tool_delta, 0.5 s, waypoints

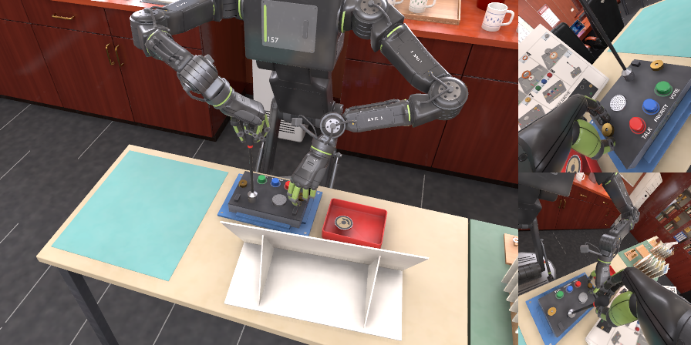R -40 708 864, -1 100 0, 99 1 13, 13, tips 14 33 125, 24 61 125, 6 62 125, -10 40 60, -21 40 54. L 100 928 865, 0 100 0, 63 0 78, 31, tips 15 -25 124, 24 -71 125, 6 -70 125, -10 -40 66, -22 -39 60. Base. Camera 1789, -1 69 72, 100 2 0

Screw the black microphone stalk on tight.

R501500501498500602487t504514496i498493498m499493497r500501497l500501498 L499501502500500500503t499503500i500501500m500500501r500500500l500500500 B500500500
